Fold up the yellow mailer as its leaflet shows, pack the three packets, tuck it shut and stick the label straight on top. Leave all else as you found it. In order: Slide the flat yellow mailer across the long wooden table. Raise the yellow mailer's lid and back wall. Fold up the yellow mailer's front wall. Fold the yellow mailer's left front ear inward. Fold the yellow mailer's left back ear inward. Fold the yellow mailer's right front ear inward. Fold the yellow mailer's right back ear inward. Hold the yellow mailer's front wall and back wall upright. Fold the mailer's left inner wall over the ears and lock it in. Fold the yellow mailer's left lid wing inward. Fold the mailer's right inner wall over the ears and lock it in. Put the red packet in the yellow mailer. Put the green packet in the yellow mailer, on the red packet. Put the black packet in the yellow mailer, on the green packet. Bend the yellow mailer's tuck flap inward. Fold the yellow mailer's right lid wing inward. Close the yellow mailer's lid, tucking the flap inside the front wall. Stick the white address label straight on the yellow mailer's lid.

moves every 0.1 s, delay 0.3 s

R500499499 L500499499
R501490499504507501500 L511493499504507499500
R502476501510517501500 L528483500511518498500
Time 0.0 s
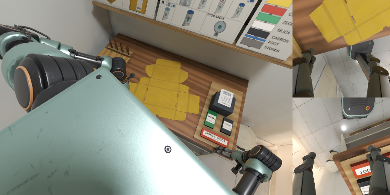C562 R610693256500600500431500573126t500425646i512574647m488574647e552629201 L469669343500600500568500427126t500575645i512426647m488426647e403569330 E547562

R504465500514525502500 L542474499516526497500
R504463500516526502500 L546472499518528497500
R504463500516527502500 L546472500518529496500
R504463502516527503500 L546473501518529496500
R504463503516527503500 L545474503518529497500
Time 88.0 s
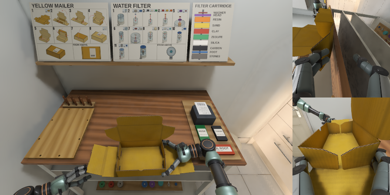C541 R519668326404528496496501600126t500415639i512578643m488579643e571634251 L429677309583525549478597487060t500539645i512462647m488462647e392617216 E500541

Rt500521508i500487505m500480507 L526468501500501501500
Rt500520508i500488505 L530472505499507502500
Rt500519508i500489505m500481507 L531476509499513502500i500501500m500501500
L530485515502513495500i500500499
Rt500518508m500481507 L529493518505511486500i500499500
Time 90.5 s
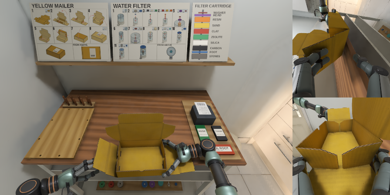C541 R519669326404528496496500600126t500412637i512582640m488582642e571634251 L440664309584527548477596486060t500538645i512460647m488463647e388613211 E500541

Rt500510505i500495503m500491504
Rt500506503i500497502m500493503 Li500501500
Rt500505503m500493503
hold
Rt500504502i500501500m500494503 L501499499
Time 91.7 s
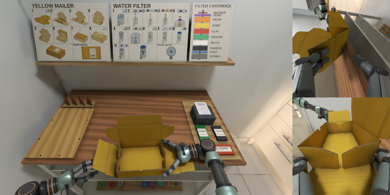C541 R519669326404528496496500600126t500412638i512585640m488582642e571634251 L440664309583526549478597487058t500538645i512463647m488463647e388612210 E500541

Rt500500499i500501499m500498501 L505494498
L514485497500501501500
Rt500501501 L522480500499505502500
Rt500504503i500498501m500495502 L525481506499510502500
R500499499t500509506i500495503m500492504 L525487512501512498500t500499501i500501500m500501500
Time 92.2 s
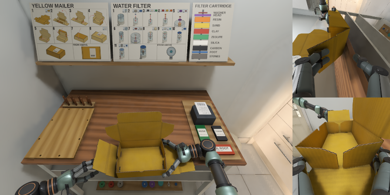C541 R519669326404528496496500600126t500411636i512587639m488583642e571634251 L441663309583526549478597487059t500538645i512462647m488463647e388612210 E500541

Rt500512507i500492504m500489505 L524494516504511490500
R500499499t500508505i500494503m500491504 L524499517506509484500t500497500i500502500m500502500
Rt500505502i500498501m500492503 L525499518507508480500t500491498i500507499m500507499
Rt500502501i500502499m500494503 L520499513506506484500t500485497i500511498m500512498
Rt500501501i500503499 L511499507t500501500i500499500m500500501
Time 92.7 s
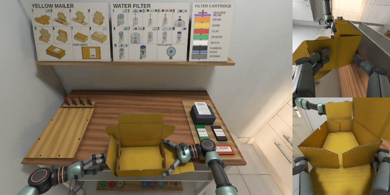C541 R519669326404528496496500600126t500415639i512583641m488581643e571634251 L453657314592519535483598493057t500538646i512464647m488463647e394619216 E500541

Rt500500501m500495502 L503499500i500495501m500496501
Rt500500499i500501500m500496502 Lt500510502i500492502
Rt500501500 L500499498500500500500t500507501i500495501
Rt500501500m500497501 Lt500505501
Ri500500499m500497501 Lt500501500
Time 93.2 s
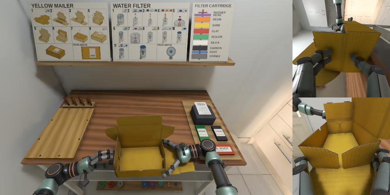C541 R519669326404528496496500600126t500413638i512585640m488581643e571634250 L459656318595500530500600500049t500533645i512467646m488467647e408629226 E500541

Ri500501499 Lt500499500
Rt500501501m500498501 Li500501500m500501500
Lt500494499i500505499m500504499
L502498500500500505500t500500499i500500499m500498500
L505495501500500513500t500501500i500499500
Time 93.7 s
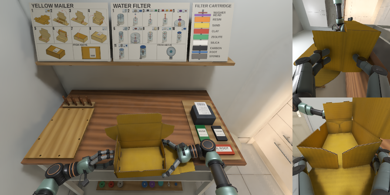C541 R519669326404528496496500600126t500412637i512585639m488581642e571634250 L459656318596500530500600500056t500538646i512463647m488465647e408629226 E500541

L506493502499500519500t500504500i500496500m500495500
L507492502499500520500
L507492502499500521500t500503500i500495500m500497500
L508492502499500521500
L506494502499500516500
